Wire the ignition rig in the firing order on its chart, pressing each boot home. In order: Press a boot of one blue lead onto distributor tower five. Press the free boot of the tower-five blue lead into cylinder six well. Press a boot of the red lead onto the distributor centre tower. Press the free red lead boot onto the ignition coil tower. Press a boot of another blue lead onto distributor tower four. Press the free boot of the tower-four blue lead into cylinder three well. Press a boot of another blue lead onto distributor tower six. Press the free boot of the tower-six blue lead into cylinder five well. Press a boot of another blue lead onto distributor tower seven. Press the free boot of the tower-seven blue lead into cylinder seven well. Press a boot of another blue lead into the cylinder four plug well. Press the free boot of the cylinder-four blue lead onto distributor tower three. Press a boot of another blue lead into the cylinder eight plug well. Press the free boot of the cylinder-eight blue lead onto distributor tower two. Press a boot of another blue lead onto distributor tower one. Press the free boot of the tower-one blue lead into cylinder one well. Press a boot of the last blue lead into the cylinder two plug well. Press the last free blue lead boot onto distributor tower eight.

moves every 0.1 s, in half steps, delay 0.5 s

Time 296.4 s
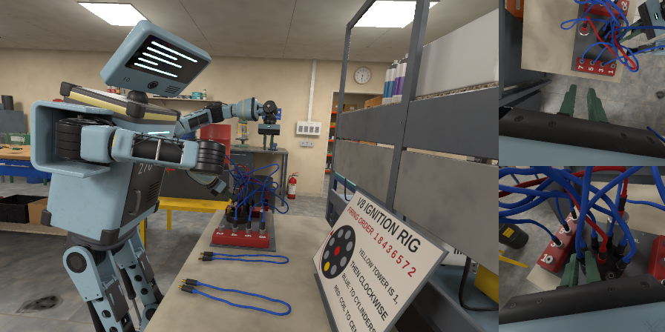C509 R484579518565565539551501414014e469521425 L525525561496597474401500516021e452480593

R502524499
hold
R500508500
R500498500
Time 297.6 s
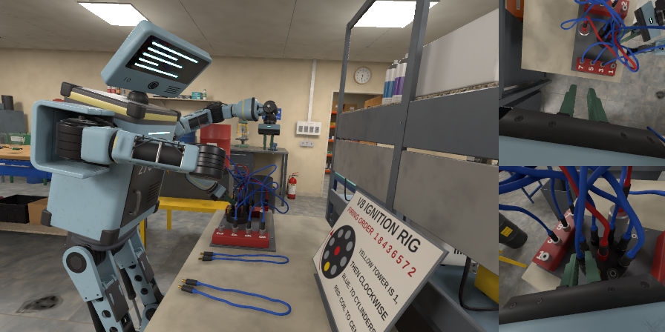C509 R484584518566564539551500414014e469524426 L525525561496597474401500516021e452480593

hold
R498500499
R483484490
R469468477
R463462465e506472478
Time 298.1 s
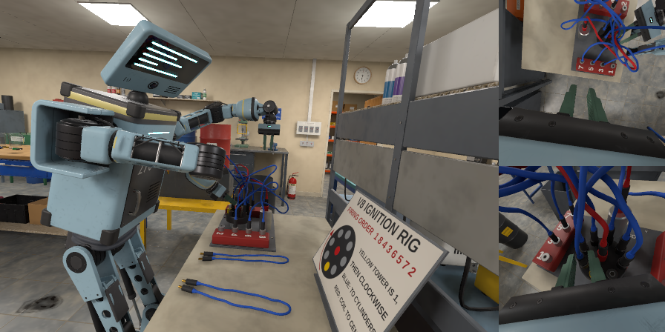C509 R484583518566564539551500414021e469523425 L525525561496597474401500516021e452480593

R466462451499502502500e507470467
R473466433494506510500e507468450
R480472414489510520500e506468438
R488476406487514527500e503466429
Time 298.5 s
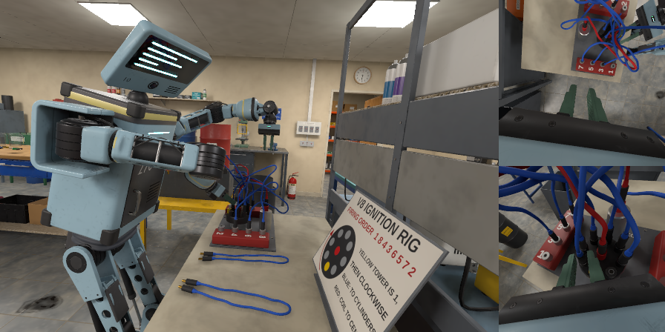C509 R483582517566565539551500414022e469523425 L525525561496597474401500516021e452480593

R490482405486516531500e499470428
R493480407486516533500e494472425
R493482407486516533500e489474422
R492486405486516533500e484480421
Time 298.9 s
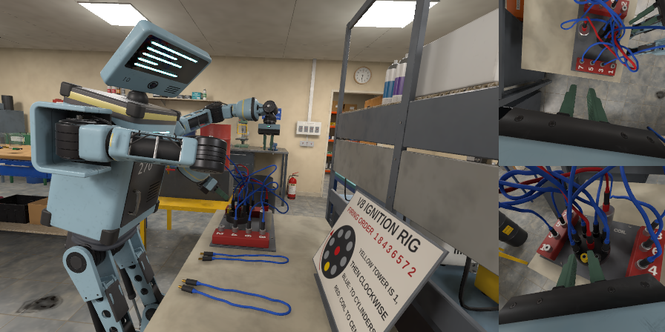C509 R475573503563569535549500413022e471514413 L525525561496597474401500516021e452480593

R492490403488516532500e479484417
R491502399491514527500e471494410
R491512401494512522500e465502412
R492520419493512527500
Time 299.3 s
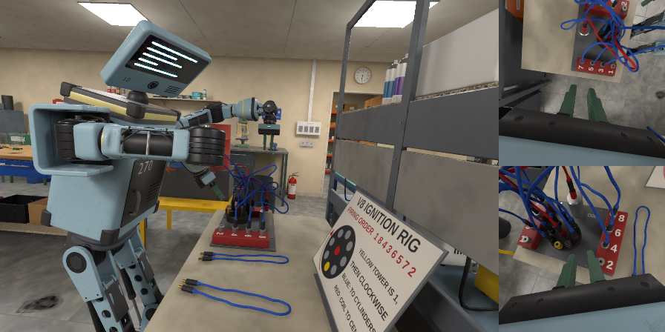C509 R473568485551583523540500408022e471510400 L525525561496597474401500516021e452480593

R494522440492514531500
R497522451493514533500
R495524454493516535500
R495524454495516535500
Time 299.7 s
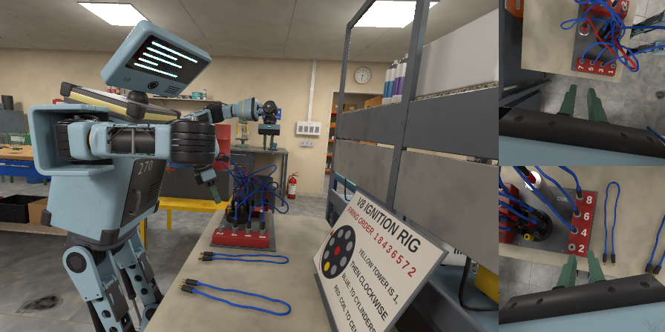C509 R472566463533594510529500404022e466506382 L525525561496597474401500516021e452480593

R495522454496514532500
R494522454497514534500
R494524454497516534500
R495524454499516534500
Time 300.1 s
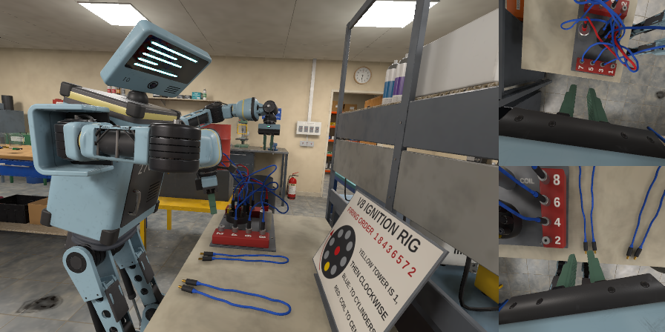C509 R470571448513599503519500402022e461509370 L525525561496597474401500516021e452480593

R495524454499514534500e484514481
R494522454501514533500
R494522454503516534500
R494526454503516534500
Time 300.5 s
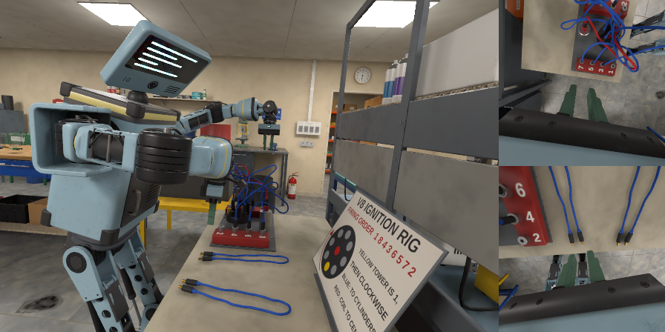C509 R469576438487599499508500400022e457513364 L525525560496597474401500516021e452480593

R495524454503514532500
R495524452503514532500
R495528452505514532500
R494540454504510524500
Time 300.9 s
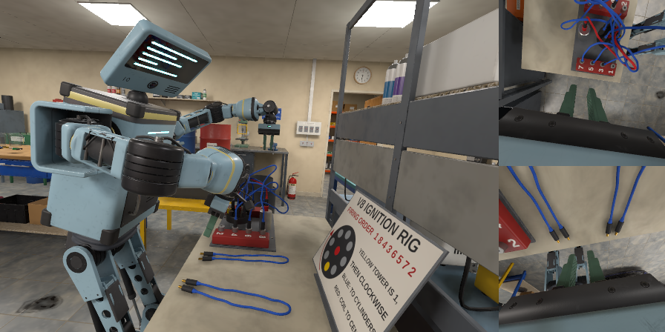C509 R468581428462592502496500400022e454517360 L525525561496597474401500516021e452480593

R495554458504506513500
R496558472502504506500
R499550488
R499530498e507508509
